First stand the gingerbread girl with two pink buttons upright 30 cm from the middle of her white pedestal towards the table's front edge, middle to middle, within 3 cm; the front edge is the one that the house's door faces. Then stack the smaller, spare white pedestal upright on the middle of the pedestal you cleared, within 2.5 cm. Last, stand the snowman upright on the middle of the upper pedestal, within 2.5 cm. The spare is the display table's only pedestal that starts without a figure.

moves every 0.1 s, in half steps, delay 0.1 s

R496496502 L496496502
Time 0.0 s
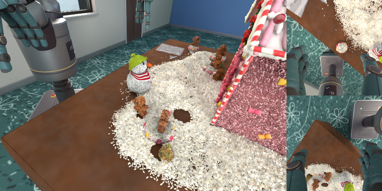C538 R383557384500600499483501599202t500381732i537616735m500616735r463616735e315399440 L504555542500600500517500401202t500620732i537383734m500383734r463383734e401429564

R504498500t500506500i500494500m500494500r500494500 L496496509
R517500498t500511500i500489500m500489500r500489500 L493496520
R538502495499502498500t500511500i500489500m500489500r500489500 L488496541
R562506489t500509499i500489499m500489499r500489499 L480498563
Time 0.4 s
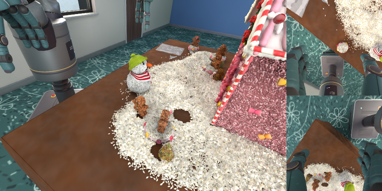C538 R387557383500600499484501599187t500391732i537606735m500606735r463606735e319400438 L503555546500600500517500401202t500620732i537383734m500383734r463383734e400427566

R581510485500506496500t500507499i500489499m500489499r500489499 L473496583
R593512483499508494500t500506500i500489500m500489500r500489500 L470496596
R598512483498510492500t500506500i500488500m500488500r500488500 L468496600
R600512482497512490500t500508500i500487500m500487500r500487500 L467496602
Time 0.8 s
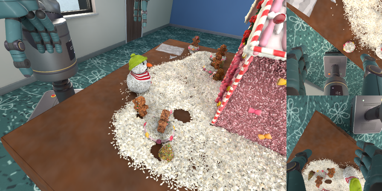C538 R406561379502600500489501599166t500398732i537593735m500593735r463593735e335401432 L497555565500600500516500401202t500620732i537383734m500383734r463383734e395422576

R600512482498512488500t500508500i500488500m500488500r500488500 L467496602
R599512480498512488500t500509499i500488500m500488500r500488500 L467496602
R599512480496512489500t500509499i500494500m500494500r500494500 L468496600
R601512481496512489500t500510500i500495500m500495500r500495500 L469496601
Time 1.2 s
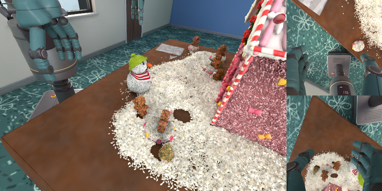C538 R428564375508600499499501600142t500408732i537579734m500579734r463579734e352405427 L491555586500600499516499401202t500620732i537383734m500383734r463383734e390419587

R601512481495512487500t500510500i500495500m500495500r500495500 L469496601
R600512482497512486500t500511500i500496500m500496500r500496500 L467498602
R600512482497512486500t500501500i500499500m500499500r500499500 L469496597
R599510480496512489500t500507500i500495500m500495500r500495500 L470496587
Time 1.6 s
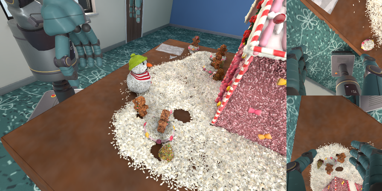C538 R450568371514599497508502600128t500418732i537575734m500575734r463575734e367410424 L485555607500600499516499401202t500620732i537383734m500383734r463383734e386418597

R599510480496512489500t500501500i500499500m500499500r500499500 L478496564
R600512479498512488500t500506500 L486498544
R600514479497512486500t500509500i500497500m500497500r500497500 L490498524
R601512481495512487500t500503500i500501500m500501500r500501500
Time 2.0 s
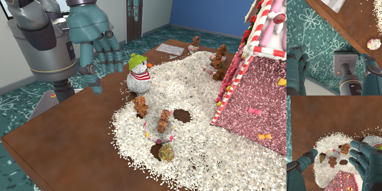C538 R472572366520598495518501598122t500422732i537573734m500573734r463573734e382417422 L482555618500600499516499401202t500620732i537383734m500383734r463383734e384417601

R600512482495512487500t500501500
R600512482496512489500
R599516480498512488500
R600518482498512488500
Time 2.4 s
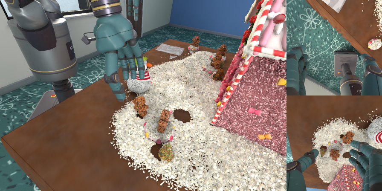C538 R494576362525597492527501596121t500424732i537574734m500574734r463574734e396427421 L482555618500600500517500401202t500620732i537383734m500383734r463383734e383417601

R597524481495512487500 L497496504
R597530481495510487500 L497496504
R586536482496508489500
R573544483497506490500
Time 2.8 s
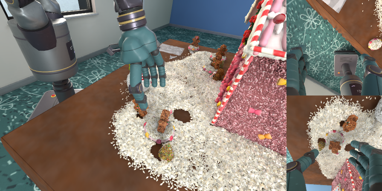C538 R512582359529595490534500594122t500424732i537574734m500574734r463574734e406436420 L482555618500600500516500401202t500620732i537383734m500383734r463383734e383417601

R551540488496504493500
R527530492e530536502
R510512497e515518503
Re507508501
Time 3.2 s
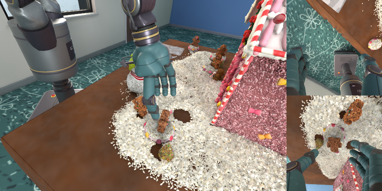C538 R522591356530595488536500593122t500424732i537574734m500574734r463574734e415447419 L482555618500600500516500401202t500620732i537383734m500383734r463383734e383417601

hold
L498498501
R497496499
hold
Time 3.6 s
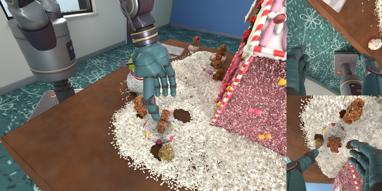C538 R522591356532594488536500593122t500424732i537574734m500574734r463574734e416447419 L482555618500600500517500401202t500620732i537383734m500383734r463383734e384417601

L496496502
R496490502 L495494503
hold
R496492502
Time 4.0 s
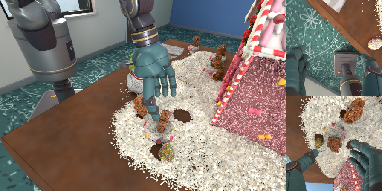C538 R522591356532594488536500593122t500424732i537574734m500574734r463574734e415447419 L482555618500600500516500401202t500620732i537383734m500383734r463383734e383417601

hold
hold
R500506500t500505500i500495500m500495500r500495500
R504518500
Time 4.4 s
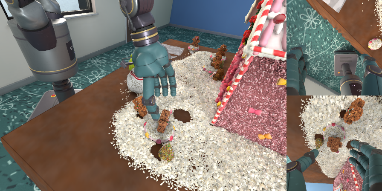C538 R522591356532594488536500593121t500424732i537573734m500573734r463573734e416447419 L482555618500600500516500401202t500620732i537383734m500383734r463383734e383417601

R512540498i500495500m500495500r500495500
R520556496499498498500t500504500i500495500m500495500r500495500
R521564497t500505500i500496500m500496500r500496500
R519558497t500502500i500499500m500499500r500499500
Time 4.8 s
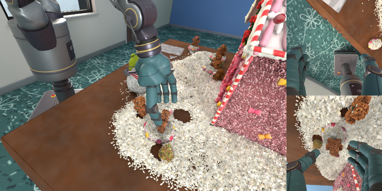C538 R525601355531594488535500594111t500429732i537568734m500568734r463568734e419454417 L482555618500600500516500401202t500620732i537383734m500383734r463383734e383417601

R515540499t500505500i500497500m500497500r500497500 L496496502
R509522500t500501500i500499500m500499500r500499500
R503506501t500503500i500498500m500498500r500498500
Rt500501500
